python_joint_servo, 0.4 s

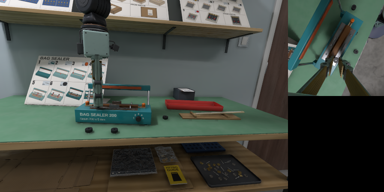R joints 35 35 103 0 41 130, 649 -435 95, 0 0 -100, -26 97 0, 22. Torso joints 25. Base. Camera 540 101 237, -14 -96 -23, -99 13 4
arm.servo_j([0.612, 0.617, 1.804, -0.001, 0.723, 2.269])
arm.gripper.move(0.022)
torso.move(0.025)
base.move(0.000, 0.000, 0.000)

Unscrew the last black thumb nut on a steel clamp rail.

arm.servo_j([0.612, 0.617, 1.804, -0.003, 0.722, 1.811])
arm.gripper.move(0.017)
